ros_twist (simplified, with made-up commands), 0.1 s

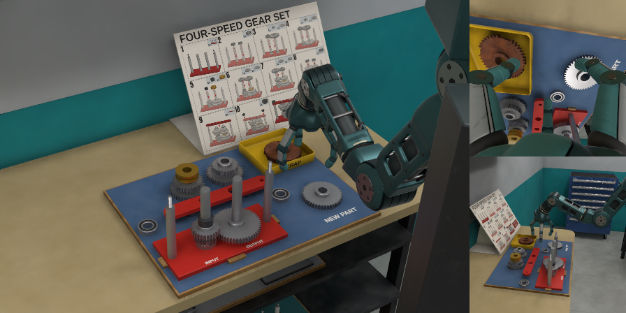R 535 185 72, 1 0 -100, -99 -17 -1, 100, tips 0 -59 153, 50 29 152, -51 29 153. Base. Camera -778 336 989, 82 0 -58, 2 -100 2

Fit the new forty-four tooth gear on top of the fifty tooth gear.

twist: {linear: {x: -0.210, y: -0.100, z: -0.013}, angular: {x: 0.00, y: -0.01, z: -0.24}}
gripper: {position: 0.101}
thumb: {thumb_x: 0.000, thumb_y: 0.000, thumb_z: 0.000}
index: {index_x: 0.000, index_y: 0.000, index_z: 0.000}
middle: {middle_x: 0.000, middle_y: 0.000, middle_z: 0.000}
cmd_vel: {linear: {x: 0.000, y: 0.000}, angular: {z: 0.00}}
